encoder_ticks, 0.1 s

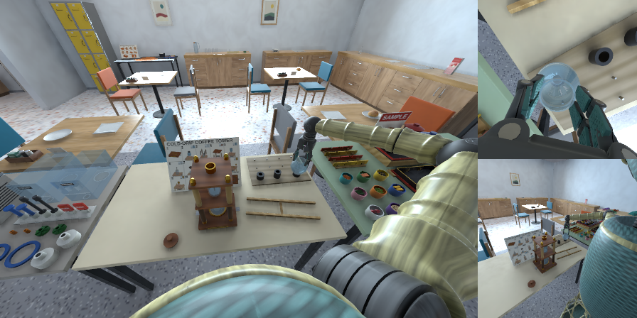R joints 142 85 24 97 -88 -76 -104, 599 -702 143, 0 0 -100, 91 41 0, 58. Torso joints 637. Base. Head -27 41. Camera 125 -48 774, 67 -34 -66, -45 -89 -1
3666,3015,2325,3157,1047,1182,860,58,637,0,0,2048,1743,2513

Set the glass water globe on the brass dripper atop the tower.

3667,3016,2325,3156,1047,1181,859,49,637,0,0,2048,1743,2513
